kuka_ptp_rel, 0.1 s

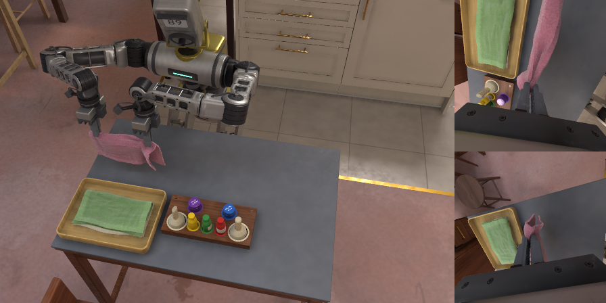R joints 105 51 -80 112 -81 101 -33, 414 -200 198, 17 1 -99, -98 -10 -17, 4. L joints 111 13 -86 97 102 -96 1, 396 -10 196, 16 2 -99, -98 -10 -17, 5. Torso joints 305. Base. Camera 1194 588 1300, -59 -23 -77, -33 94 -3

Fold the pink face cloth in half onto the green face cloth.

R: PTP_REL {A1 0.01, A2 -0.17, A3 0.05, A4 -0.25, A5 -0.49, A6 -0.23, A7 -0.23}
L: PTP_REL {A1 0.11, A2 0.03, A3 -0.08, A4 -0.19, A5 -0.48, A6 0.05, A7 -0.21}
L: GRIP(5.0)
